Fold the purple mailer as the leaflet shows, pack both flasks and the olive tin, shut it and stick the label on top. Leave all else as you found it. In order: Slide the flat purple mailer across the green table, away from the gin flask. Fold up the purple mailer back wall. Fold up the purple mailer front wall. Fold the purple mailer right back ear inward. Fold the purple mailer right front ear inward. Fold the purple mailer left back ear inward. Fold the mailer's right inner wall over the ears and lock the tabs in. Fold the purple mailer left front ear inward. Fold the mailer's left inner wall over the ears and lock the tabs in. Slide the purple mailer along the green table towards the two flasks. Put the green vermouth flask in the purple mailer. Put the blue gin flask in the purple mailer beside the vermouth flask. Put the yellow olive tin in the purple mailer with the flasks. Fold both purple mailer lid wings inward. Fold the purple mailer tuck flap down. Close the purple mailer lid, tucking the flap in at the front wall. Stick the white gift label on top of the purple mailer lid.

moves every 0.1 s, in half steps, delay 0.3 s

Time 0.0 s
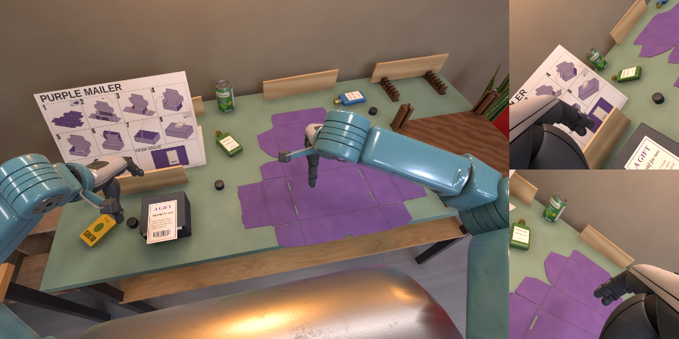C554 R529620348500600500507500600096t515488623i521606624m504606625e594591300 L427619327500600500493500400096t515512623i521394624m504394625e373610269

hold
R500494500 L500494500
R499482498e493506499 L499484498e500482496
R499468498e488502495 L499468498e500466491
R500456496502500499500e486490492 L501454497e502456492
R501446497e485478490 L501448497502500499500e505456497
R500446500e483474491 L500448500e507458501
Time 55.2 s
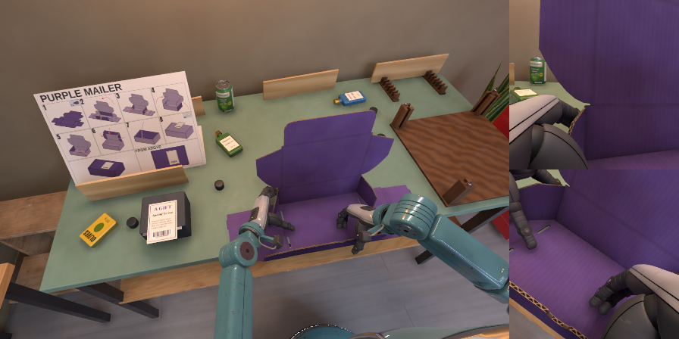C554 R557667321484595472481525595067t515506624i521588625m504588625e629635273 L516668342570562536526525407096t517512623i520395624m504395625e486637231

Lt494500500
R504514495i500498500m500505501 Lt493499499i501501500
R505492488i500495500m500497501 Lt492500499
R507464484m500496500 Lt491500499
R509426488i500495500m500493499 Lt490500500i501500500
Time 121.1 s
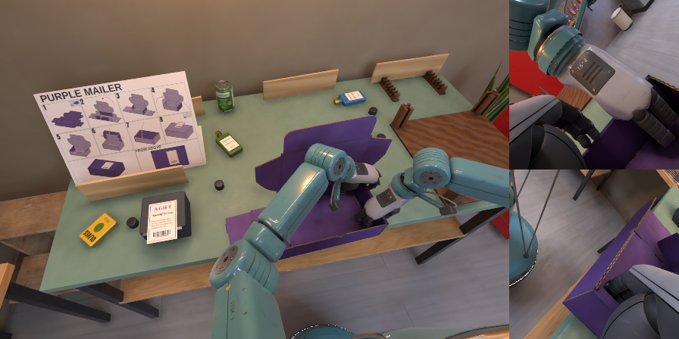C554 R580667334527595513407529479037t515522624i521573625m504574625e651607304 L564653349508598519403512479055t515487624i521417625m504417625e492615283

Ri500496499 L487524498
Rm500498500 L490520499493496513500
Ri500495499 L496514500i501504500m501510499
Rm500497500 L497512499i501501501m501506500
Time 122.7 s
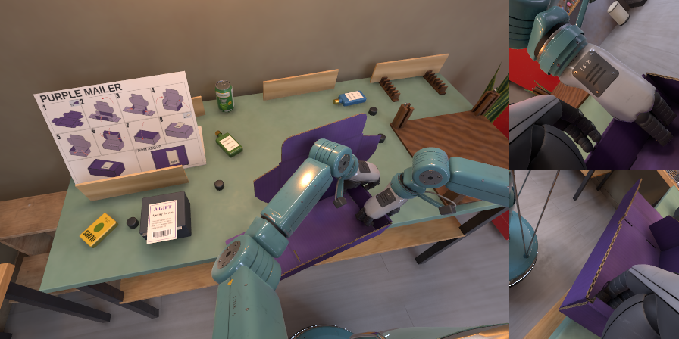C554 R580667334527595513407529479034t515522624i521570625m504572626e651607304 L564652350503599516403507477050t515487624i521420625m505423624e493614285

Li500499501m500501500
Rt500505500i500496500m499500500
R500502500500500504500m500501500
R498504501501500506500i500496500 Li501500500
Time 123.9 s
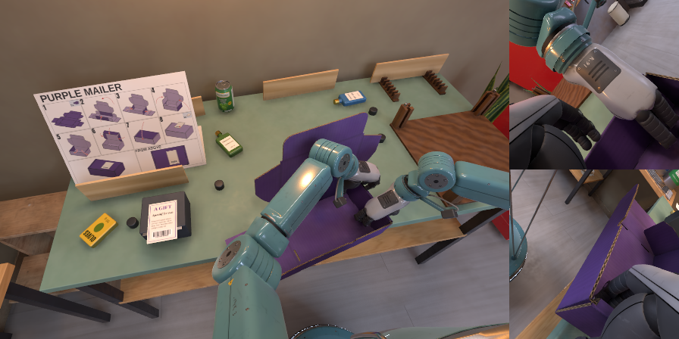C554 R578669334516597516404519478026t516531624i521570625m505573625e655608301 L564652349503599516403507477052t515487624i521420625m504420625e493614285

R497506502503500510500t500503500 L503476501
Rt500503500 L501478502i499500500
Rt500503499i500499500m500499500 Li499501499
R498504501500500500500t502516494i499491498m500495499
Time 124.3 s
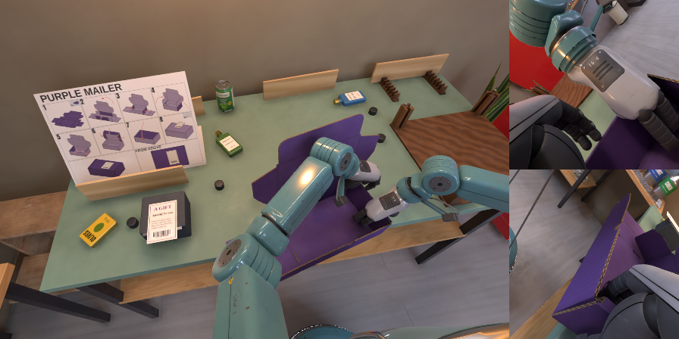C554 R577669335508598518403512478022t515534624i521568625m505573625e657609299 L564650349502599515403505477053t515487624i522419626m504420625e493613286

Rt503528487i499483495m500490497
Rt504531485i499481494m500490497
R499502498t503522489i500483494m500492498
Ri500482493
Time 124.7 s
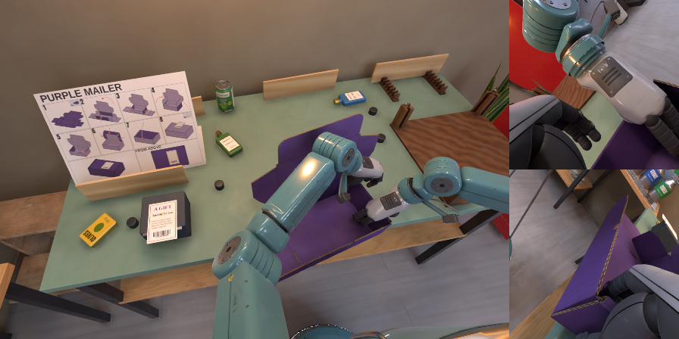C554 R577670335507598519403511478013t516540623i521565624m505570624e657609299 L564648349502599515403505477052t515487624i521420625m504420625e493612286

Rt503522489m500494498
Rt503523488i499482493m500493498
Rt502518492i499485495m500495499 L497500499500494500500
Rt501515493i499487496m500496499 L490498494500482500500
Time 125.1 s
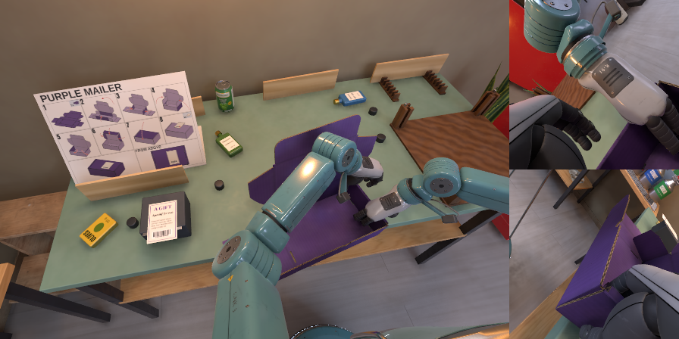C554 R577670335506598519403511478005t516544622i522562624m504565623e657609299 L564648349501599515403505477052t515487624i521420625m504420625e493612286

Rt501517492 L485500490499476498500
R501502502500500500500t502519492i499485495m500495498 L488506491499480498500
Rt501518492i499486495 L491512496500486500500
Rt501517493i499487495 L495516498
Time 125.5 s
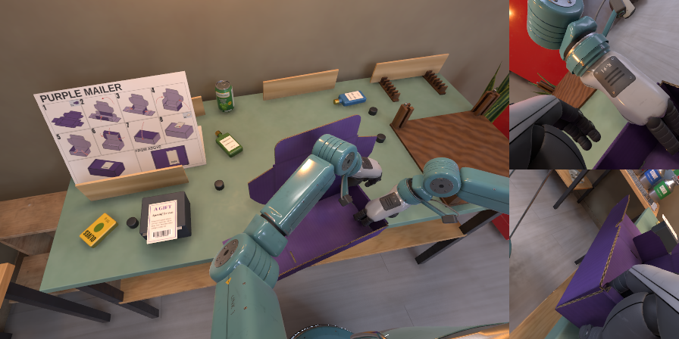C554 R576670335506598519403511478005t516543622i521562624m504565624e657609299 L562648348500599515406505467052t515487624i521420625m504420625e491614284

Rt501515494i499488496m500496499 L496518497
Rt501514494 L496518497
Rt501513495i499489497 L494514497
Rt501512495 L492514498
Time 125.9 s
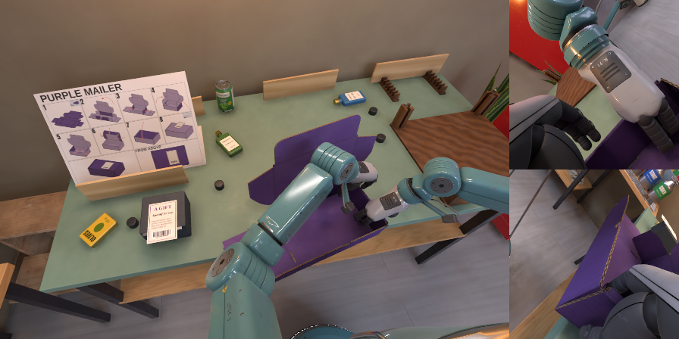C554 R576670335506598519403510478005t515543622i521562624m504565624e657609299 L560651347499599515408505461052t515487624i521420625m504420625e490616282

Rt501511496i499490497m500497499 L489518497m501501500
Rt501510496i500491497 L488524495i500502501
Rt500509497m500498499 L486528496
Rt500508497i500492497 L485532494
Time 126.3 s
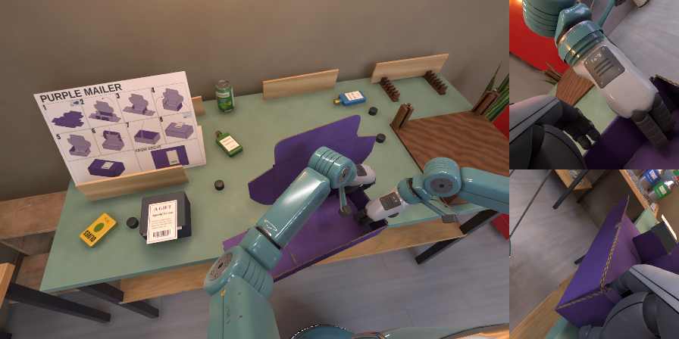C554 R576670335506598519403510478006t515543623i521562625m504565624e657609299 L560652347501599516408508461054t515487624i521417625m504418625e489617280

Rt500507497 L485532494i500505500m501504501
Ri500493497 Lm501505501
Rt500508497i500492497m500497498 L488532495i501507500m501506501
Rt501510496i500490497m500496498 Lm501507501
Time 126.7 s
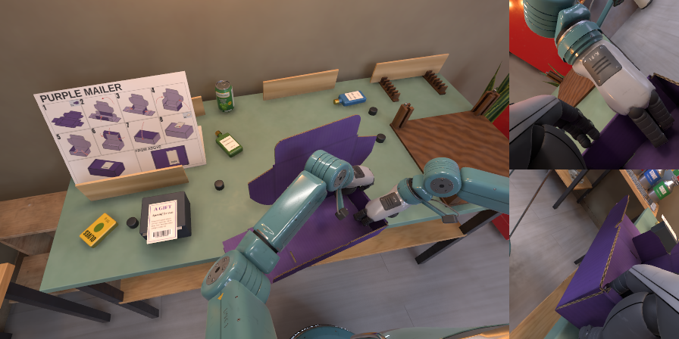C554 R576670335506598519403510478006t515543623i521562624m504566624e657609299 L559652347503598518408510461056t515487624i521416626m504416625e488618279

Rt501512495i499488496m500495498 Li501508500m501508501
Rt501514495 Li500509499
Lm501509501
Rt501507497i500493498m500497499 Li500510499m501509501
Rt501500500i501499500m500499500 L485534494m501509501
Rt500499500i501501500m500501500 L485536494i500510499m501509501
Rt500499500i500501500 L483538494i500510499m501510501
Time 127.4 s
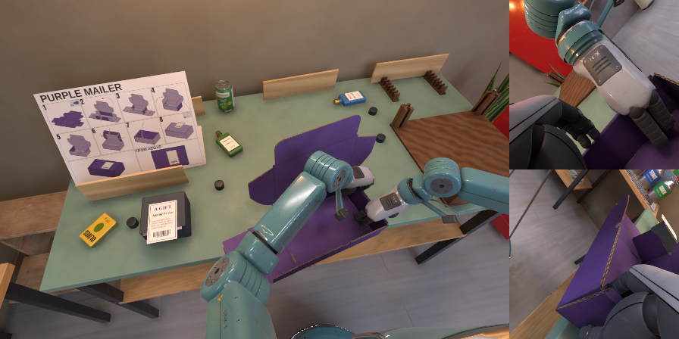C554 R577670335506598519403510478006t515543623i520562624m504565624e657609299 L560652347504598518408511461054t515487624i521417625m504417625e488618279

Li500511499
Lm501510501
hold
L483538494i500512499
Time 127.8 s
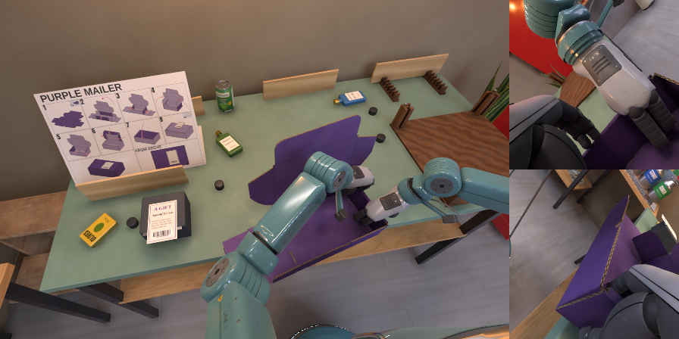C554 R577670335506598519403510478009t515541623i521563624m504567624e657609299 L560653347504598519408511461054t515487624i521418625m504418625e488618279

Lm501511501
hold
Li500512499
Rm500499499 Li500512499
hold
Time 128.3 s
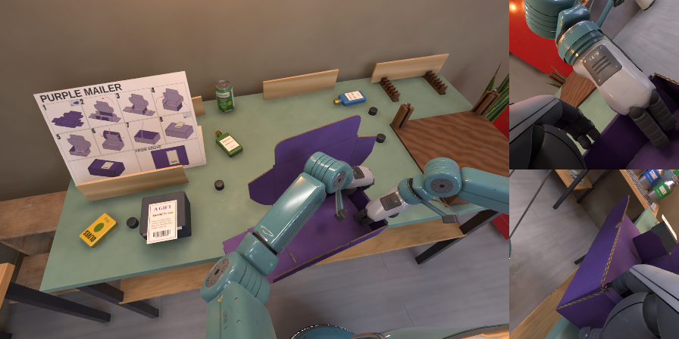C554 R577670335506598519403510478009t515541623i521563624m504567624e657609299 L560653347504598519408511462053t515487624i521418625m504419625e488618279

Rt500495500i501505500m500504499 Li500513499
Rt500487501i501509501m500508501 Lm501511501
Rt500486501i501510501m500509501
Rt500489501i500510501m500504501
Rt500494501i500509501m500499501 Li500509499m501506501
Rm500497501 Li500506499m501503501
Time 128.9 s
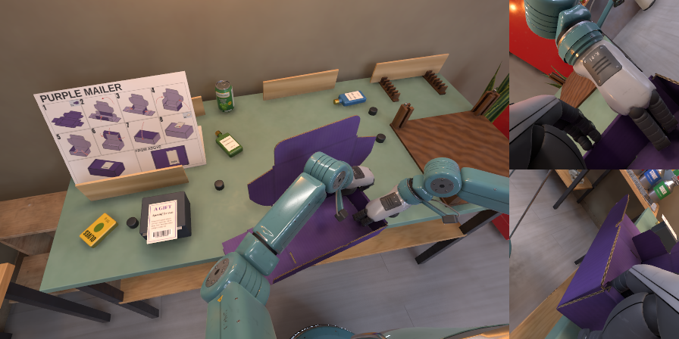C554 R577669335506598519403510478021t515534623i521567624m504572624e657609299 L560652347504598519408511462050t515487624i521421626m504422625e488618279

Ri500505501m500496501 Li500503500m500500502
Rm500495500 Li501501501m500498502
Ri500503501m500495500 Li501499501m500497500
R502506503t500499500i500502501m500494499 Li501498501m500496500
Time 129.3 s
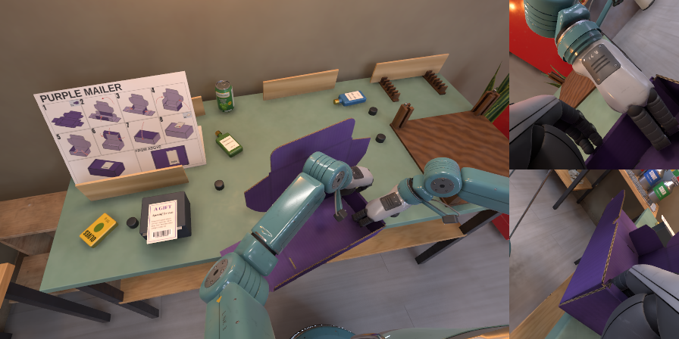C554 R576669334506598519403510477035t515525624i521575625m504576625e657609299 L559653347504598518408511461045t515487624i521427624m505426626e487618279

Li501497502m500496500
Ri501502501m500494499 Li502497502m499496500
Rm500494499 Li502496502
Ri501502501m500494499 Li502496502m499498499
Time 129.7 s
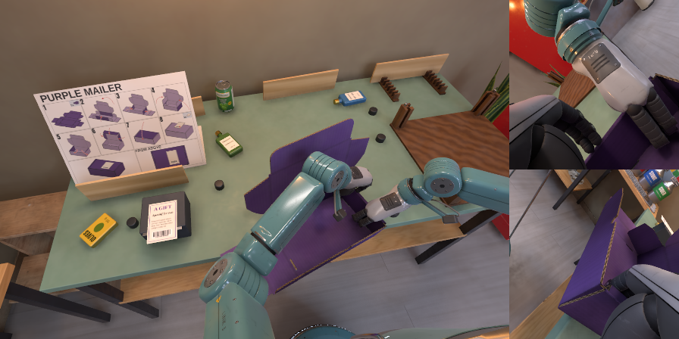C554 R576669334506598519403510477034t515525625i521574625m504574626e657609299 L559653347504598518408510461047t515487624i520425624m505424626e487618279

Rm500494499 Li502495502m500499499
R504504503 L496538500
R504504503m500494498 L498538501i502497501
R501504502
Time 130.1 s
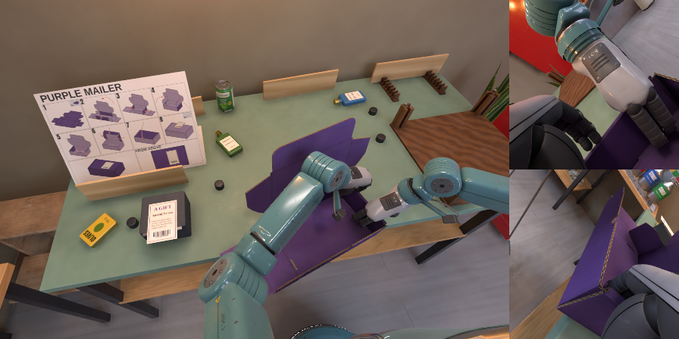C554 R576669334505598519403510477034t514524625i521573626m504573626e657609299 L558653347504598518408511461050t515487624i521422625m504420626e487618279

R498504501
R496504500i500502500 Li501503500m500501501
R496502500 Li500503500
Ri500500499 L494528497493498508500
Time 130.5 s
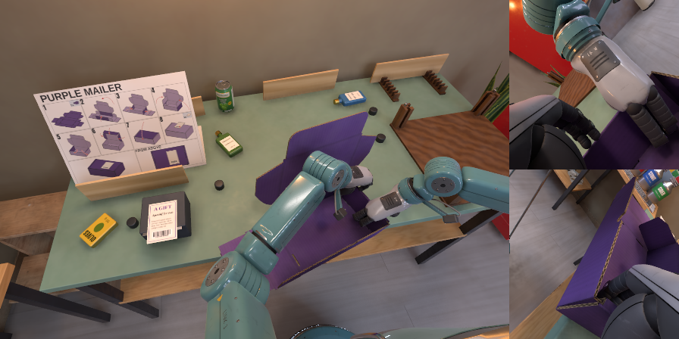C554 R576669334506598518403510478033t514524625i521573626m504572625e657609299 L559654347503598517408510461053t515487624i522416626m504421623e488618279

Rm500498499 Li499503499m500496504
Ri500498499 Lm500495505
Ri500497500m500499499 Lm501494505
Ri500495500 Lm501493506
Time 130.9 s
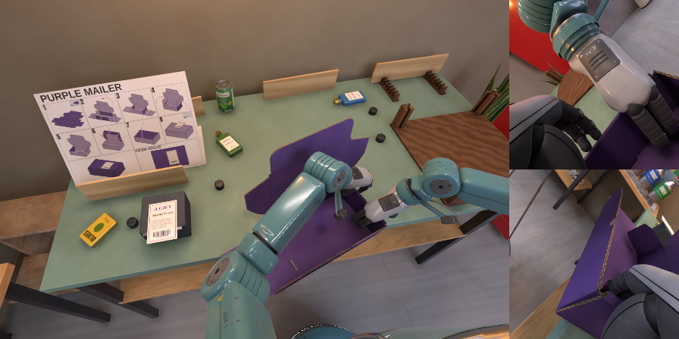C554 R575669334506598519403511478032t514524625i521574626m504570625e656609299 L559654347502598517408509461051t515487624i522418626m504424622e488618279

Rm500499500 Lm501491506
Rm501500500 Li499502500m500490506
Lm500489506
R502502503 Lm500489506
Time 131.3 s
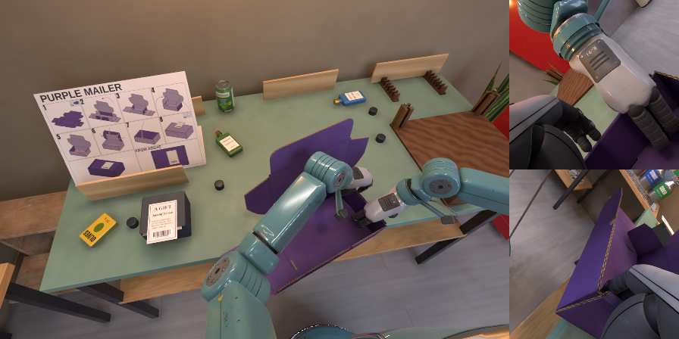C554 R575669334506598519403511478031t514524625i521570625m504570624e656609299 L559653347502598518409509461050t515487624i522419625m504424623e488618279

Rm499500500 Li500503500m500489505
R502502503
Rm499500501 Lm500496501
Li500504500m500505497
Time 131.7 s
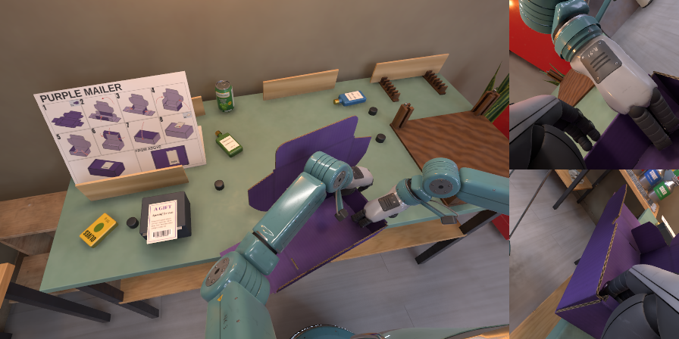C554 R575669334506598519403510478031t514524625i521569625m505571625e656609299 L559654347502598517409509461055t515487624i521417625m504416628e488618279

Lm500507497
Lm500506497
Rt501501500 Li500501499
R498502501500498500500t501505500i500496500
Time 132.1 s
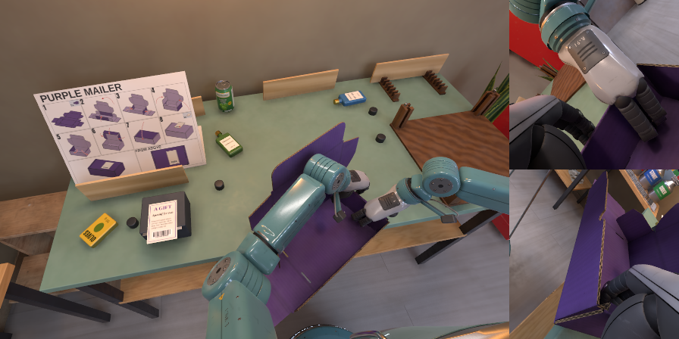C554 R575669334506598519403510478031t514524625i521569625m504572626e656609299 L558657346499599515408505460054t515487624i521421625m504415628e489619279

R498502501500494500500 Li500501500
R497500502500490500500t500505500i500495500
R497500502500490500500t500504500i500495500 Li500501500
R496502500500488500500t500504500i500495500 Li501500500
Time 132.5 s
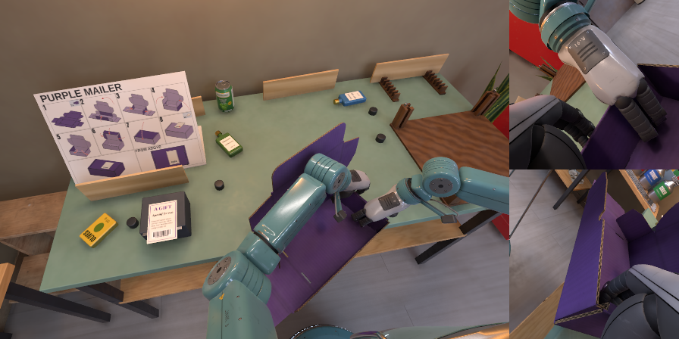C554 R575669334506598519403510476028t515527625i521567625m504572626e656609299 L558657346499599515408505460052t515487624i521421625m504419626e489618279

R496502500500486500500t500504500i499500500
R494500501500486500500t500504500 L500492500
R494500501500486500500t500504500i500502500 L501478502
R496502500500490500500t500504500 L501468502
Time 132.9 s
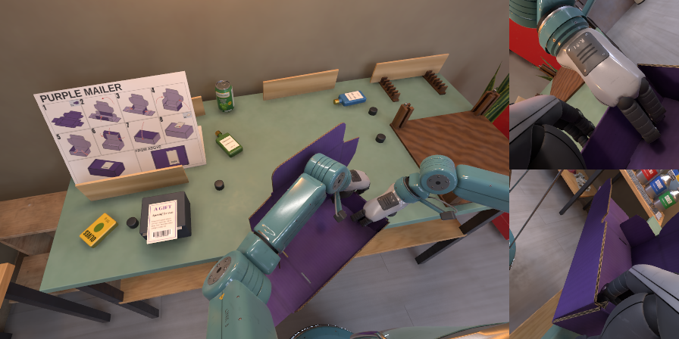C554 R574669334504598519406510468020t515532625i522562626m504571626e654609301 L558657347499599515408505460052t515487624i521421625m504419626e489618279

R499502498500494500500t500503499i500496499m500498499 L503466501i499499500
R499500498500496500500t500506497i500493498m500497499 L503468501
Rt501509497i499491498m500496499 L501470502
Rt501508497 L500478500
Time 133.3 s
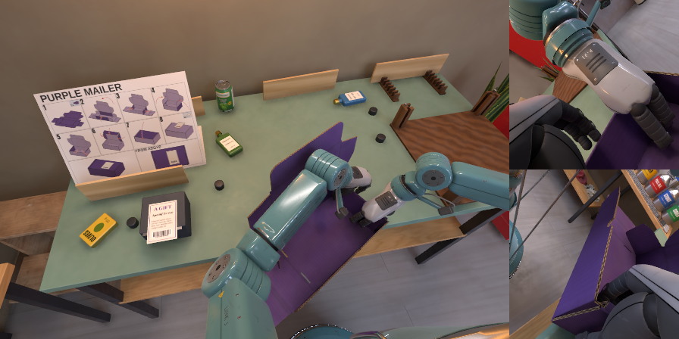C554 R573669335503598520409510460018t515535625i521565626m504571626e653609302 L558652347499599515408505460052t515487624i522420625m504419626e488617281

Rt500506498
Rm500498499
hold
Ri500495498
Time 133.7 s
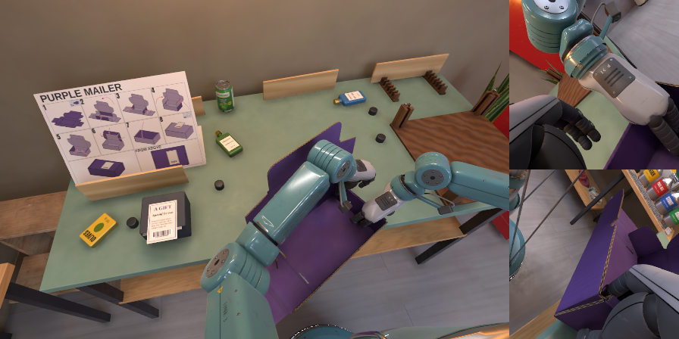C554 R573669334502598520409510459009t516539623i521560625m504567625e653609302 L558647347499599515408505460052t515487624i521420625m504419626e488616282

hold
hold
Rm500500501
hold
R499500498
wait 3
R501500497500504500500 L500500500500502500500
R500502496500508500500 L502500499500504500500
R502502495500512500500 L502500499500506500500
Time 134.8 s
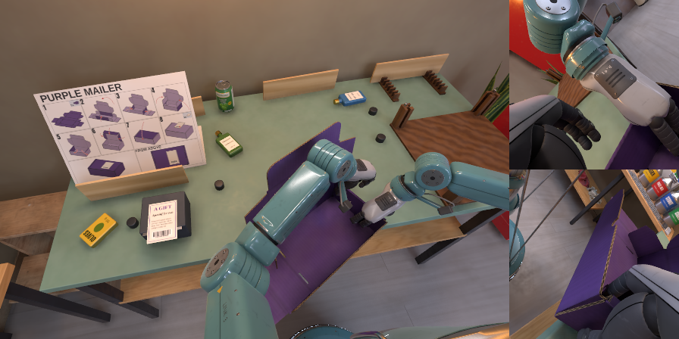C554 R573669334502598520409510459008t516539623i521559624m504566625e653609302 L558647347499599515408505460052t515487624i521420625m504419626e488616282

R501500493500516500500 L503500496500508500500
R500500488500522500500 L503500496500510500500
R499500487500524500500i500495499 L503500496500510500500
R499500487500526500500 L504500495500512500500
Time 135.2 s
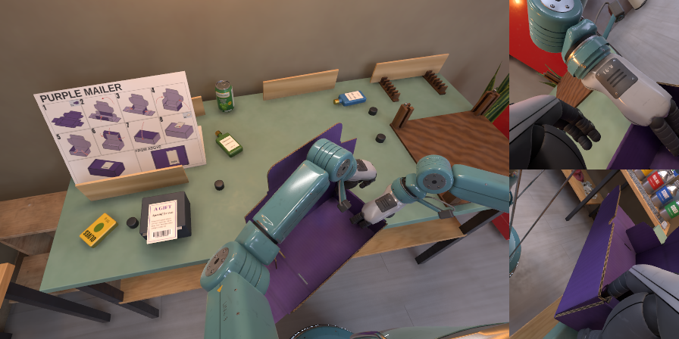C554 R573669333504598519406510467009t515539623i521559624m504566625e654609300 L559647346500599515407505464052t515487624i521420625m504419626e488615282

R499500489500526500500m500499499 L504500495500512500500
R500500488500526500500 L504500495500512500500
R500500488500526500500 L503500494500512500500
R500500488500524500500t503506499m500498500e506504490 L502500495500510500500
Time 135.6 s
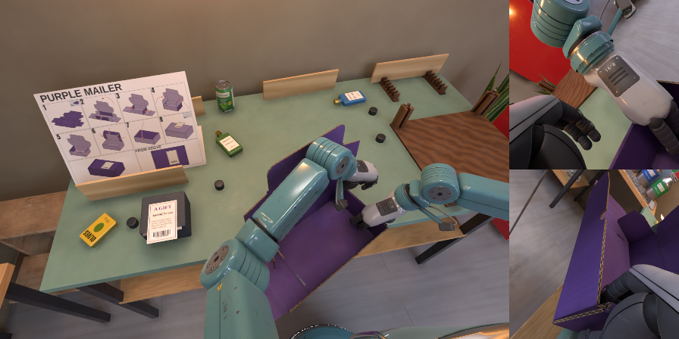C554 R573669330507598518402510485009t514539623i521558625m504567625e656611297 L560647346501599515404505472052t515487624i521420625m504419626e488614283

R500500491500520500500 L503500496500508500500
R501500493500514500500 L502500499500506500500
R500500496500508500500t503507498m500497499 L502500499500504500500
R499500498500504500500
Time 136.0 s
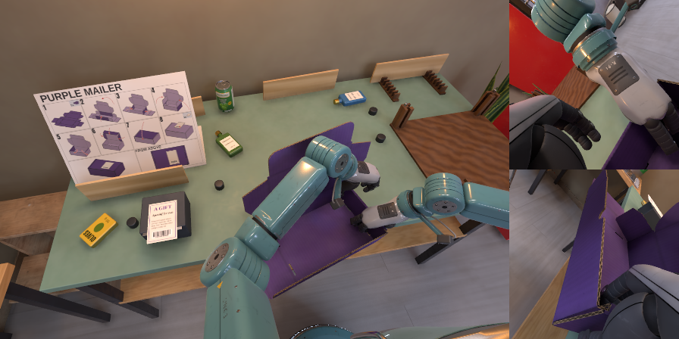C554 R573669328510598516401510503009t514538624i521558625m504567625e658612294 L560647344502599515402505480052t515487624i521420625m504419626e488614284

hold
hold
hold
L474498487499496503500t500503500i500497500m500498500
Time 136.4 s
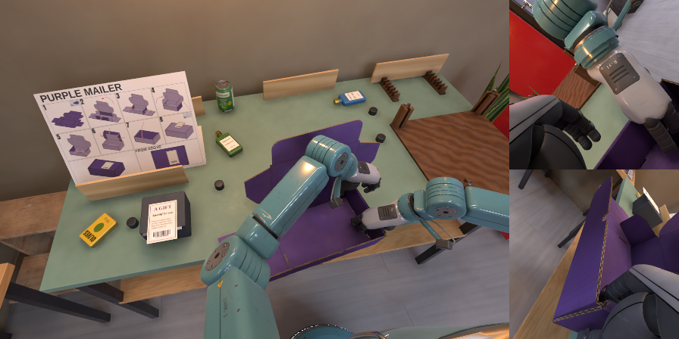C554 R573669327511598516401510507009t515539624i521559625m504566625e658613294 L560647344502599515402505481052t515487624i521420625m504419626e488613284

L447496475497490504500
L421494466498486505500t500502500i500498500
L408494460498484505500
L406496459497486504500
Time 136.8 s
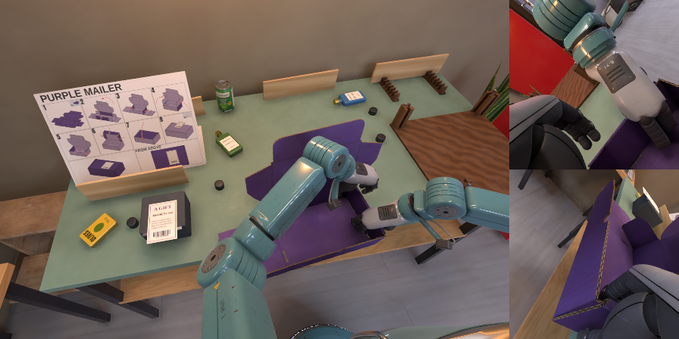C554 R573669327511598516401510507008t515539624i521559625m504566624e658613294 L553646341500599514403503477056t515489624i521417625m504418625e483614282

L407500461497490504500
L407502465
L408504467
L408506467
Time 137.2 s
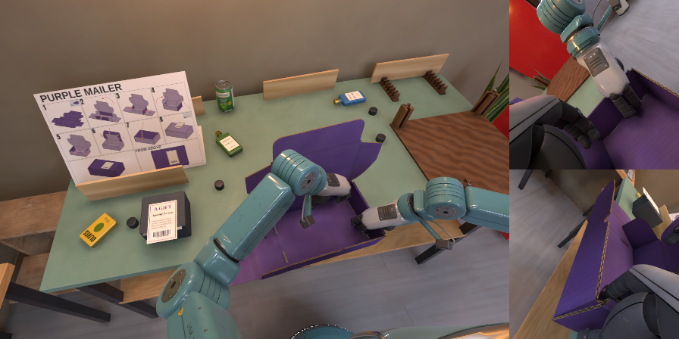C554 R573669327511598516401510507008t515539624i521559625m504566624e658613294 L535645333496599513405500468057t515489624i521417625m504418625e467616271

L409508469
L418516473
L434526477
L460540486e487504464
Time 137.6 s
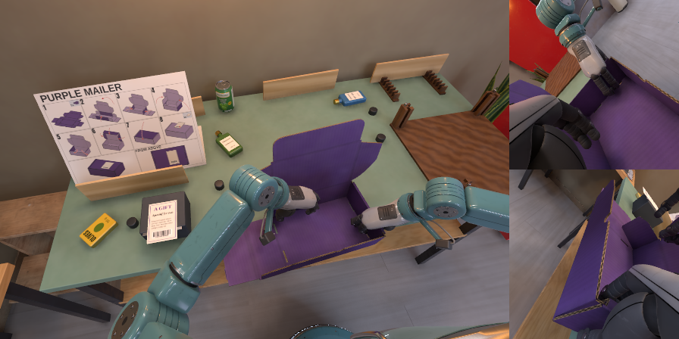C554 R573669327511598516401510507008t515539624i521559625m504566624e658613294 L515646326496599513405500468057t515489624i521417625m504418625e453613258

L483550494
L496550500
L500542500
L500524500
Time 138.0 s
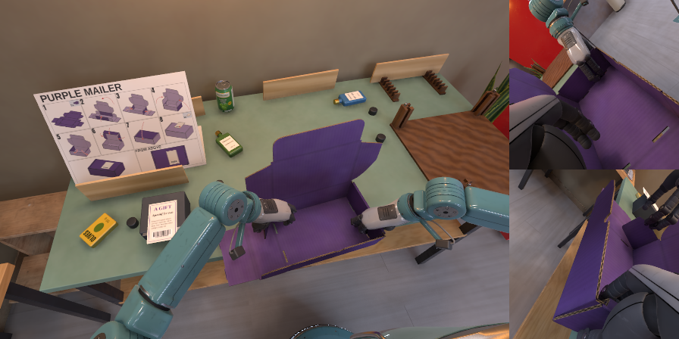C554 R573669327511598516401510507008t515539624i521559625m504566624e658613294 L505654322496599513405500468057t515489624i521417625m504418625e449612250

L500508500
hold
hold
L508500507500504500500t500497500i500503500m500503500
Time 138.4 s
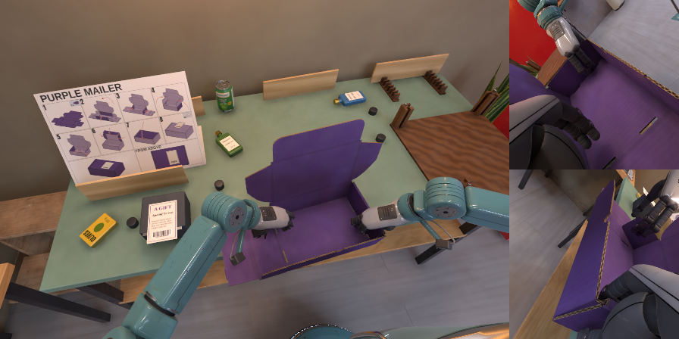C554 R573669327511598516401510507008t515539624i521559625m504566624e658613294 L505660323495599513405500468057t515489624i521417625m504418625e450614249

L515500514500508500500t500494500i500505500m500505500
L515498519i500505500m500505500
L513500518500502500500t500495500i500505500m500505500
L512500514t500496500i500505500m500505500
L514500508t500496500i500505500m500505500
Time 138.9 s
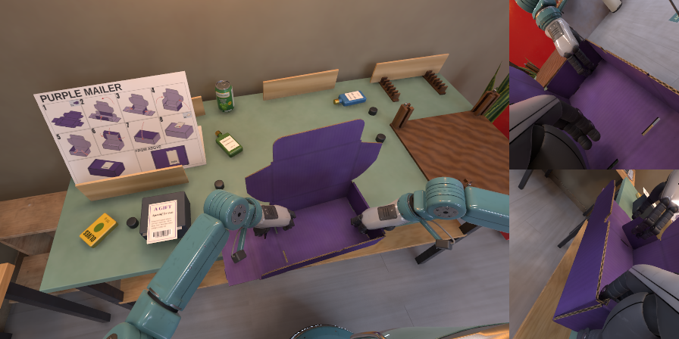C554 R573669327511598516401510507008t515539624i521559625m504566624e658613294 L507660324496599513404500471050t515486624i521421625m504421626e452615253

L514500504t500496500i500505500m500505500
L515500503t500496500i500505500m500505500
L516500505t500496500i500505500m500505500
L512500505t500496500i500505500m500505500
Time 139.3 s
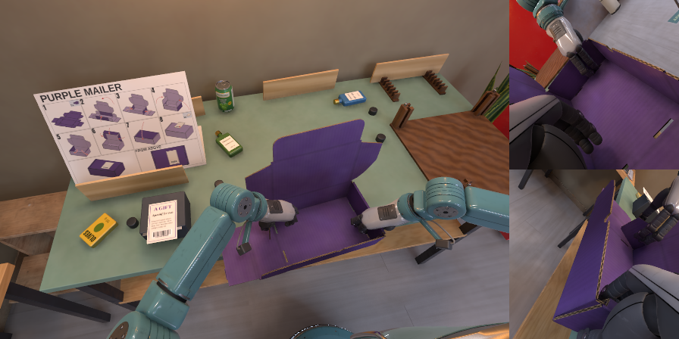C554 R573669327511598516401510507008t515539624i521559625m504566624e658613294 L510660327496599513404500472039t515481624i521426625m504427625e454615255

Lt500495500i500505500m500505500
L499500498t500495500i500505500m500505500
Ri500495498m500497499 L495500498t500495500i500505500m500506500
L495500498t500495500i500505500m500506500
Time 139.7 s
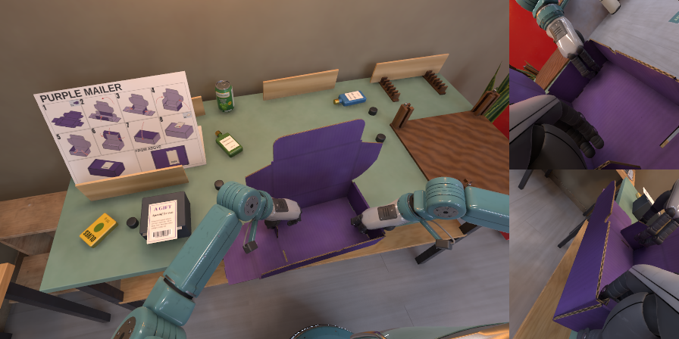C554 R573669327511598516401510507008t516539624i521559625m504565624e658613294 L513660328496599513404500472029t515477625i521433625m504433626e455616257

L495500498t500494500i500505500m500506500
L495500498t500494500i500505500m500506500
L493500499t500494500i500505500m500506500
L492500498t500494500i500505500m500506500
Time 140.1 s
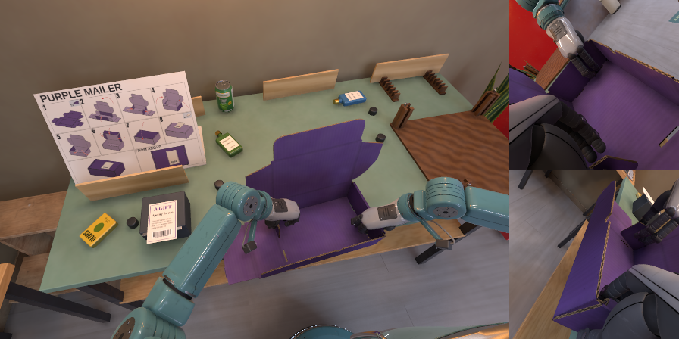C554 R573669327511598516401510507008t516539624i521558625m504565624e658613294 L512660328496599513404500472018t515472625i521439625m504440626e455616256

L494500497t500494500i500505500m500505500
L496500497t500494500i500506500
L497500499t500498499i500503499m500501499
Lt501490496i500506497m500505497
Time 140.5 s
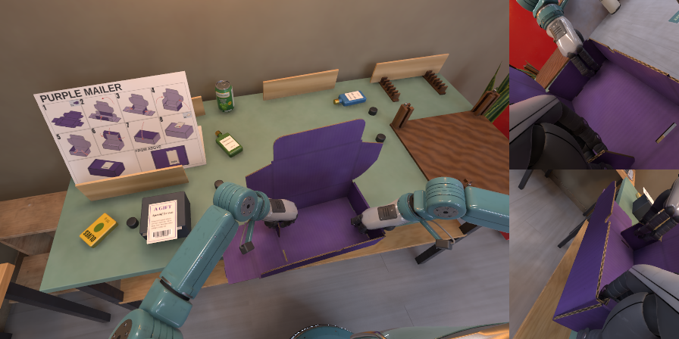C554 R573669327511598516401510507008t516539624i521558625m504565624e658613294 L510660327496599513404500472004t515465625i521445626m504447626e454615255

L499502507500504500500t502480491i499510494m500508495
L499500514500508500500t503474489i499514493m501510495
L500498521500510500500
L501500522500510500500m501510495
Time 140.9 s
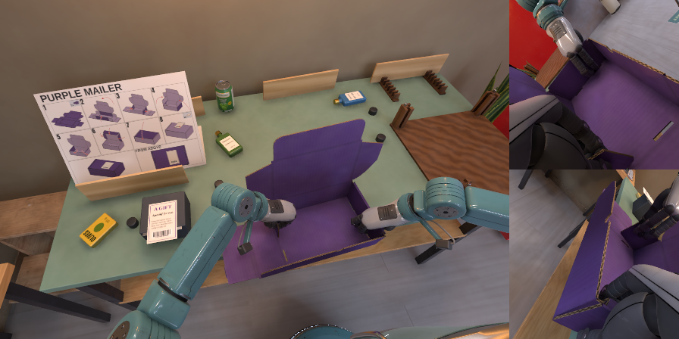C554 R573669327511598516401510507008t516539624i521558625m504565624e658613294 L510660327496599513404500472000t515463624i521449625m504448625e454615255

L501500522500508500500
L501500518500508500500
hold
hold
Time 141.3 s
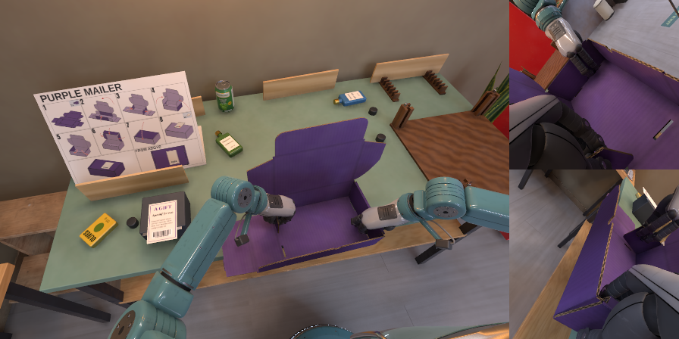C554 R573669327511598516401510507008t516539624i521559625m504564624e658613294 L510660332497599513402500480000t516461624i523449624m504449625e456615260

L500498500
hold
hold
hold
L502502499503500501500
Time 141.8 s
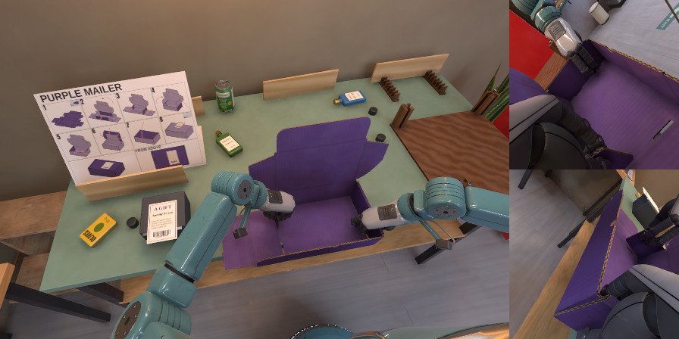C554 R573669327511598516401510507008t516539624i521559625m504564624e658613294 L510660333497599513402500482000t516461624i523449624m504449625e457614262

L501504497507500501500
L500506496508500502500
L499506494508500502500
L501508493507500501500
L502508495505500502500
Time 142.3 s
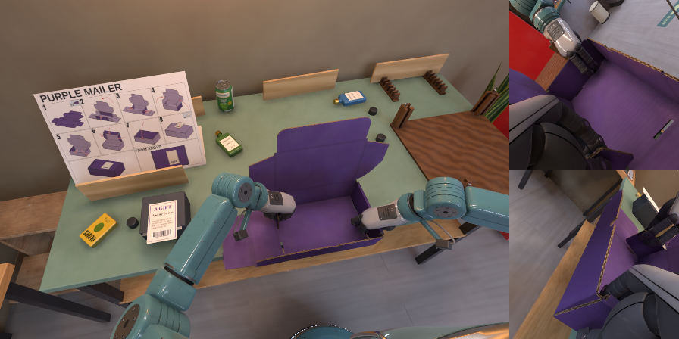C554 R573669327511598516401510507008t516539624i521559625m504564624e658613294 L510660333497598518402500482000t516461624i523449624m504449625e456615260

L501508497
hold
L499504498
Rt500506498
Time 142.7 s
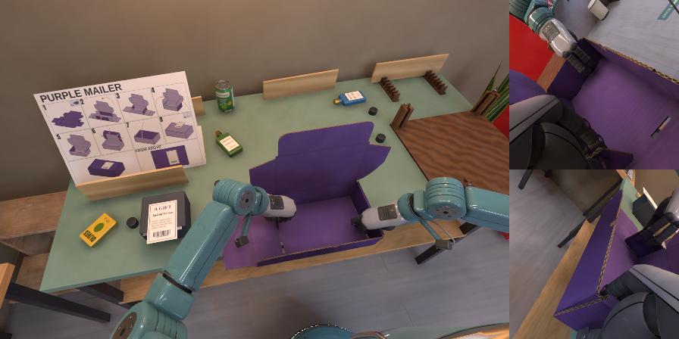C554 R573669327511598516401510507008t516539624i521559625m504564624e658613294 L510661332496598522402500482000t516461624i523449624m504449625e455615258

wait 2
L499506498503500501500i497513494m501511494
hold
L499506498503500501500
hold
